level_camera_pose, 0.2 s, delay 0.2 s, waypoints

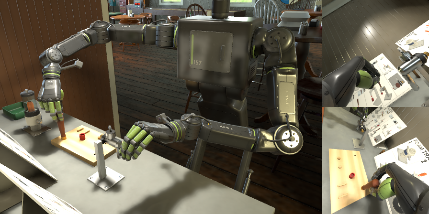R -388 423 855, 1 100 1, 16 1 -99, 22, tips 15 29 124, 23 64 125, 6 66 125, -10 40 62, -21 39 56. L -103 393 561, -68 51 -53, 40 86 31, 0, tips 15 -41 124, 21 -51 125, 4 -50 125, -12 -51 122, -28 -53 109. Base. Camera 1393, -1 42 91, 100 2 0
R403606464501600501516501401022t500500500i500500500m500500500r500500500l500500500 L474598390432551447540586531000t500500500i500500500m500500500r500500500l500500500 B500500500

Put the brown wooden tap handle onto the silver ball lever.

R403604464501600500517500401007t501509498i500494498m500495499r500500497l500501497 Lt501496499i500503499
